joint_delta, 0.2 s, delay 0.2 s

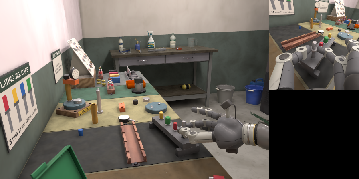R joints -42 81 -3 124 108 -96 143, 467 -26 85, 73 -66 -18, -67 -74 3, 16, tips 0 -21 175, 30 96 176, 0 18 177, -30 95 176. Torso joints 951. Camera 687 592 425, -7 -95 -30, -100 9 -4

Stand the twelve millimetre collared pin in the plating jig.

R507512505488500492502485t500525489i500500500m500462480r500500500 T499
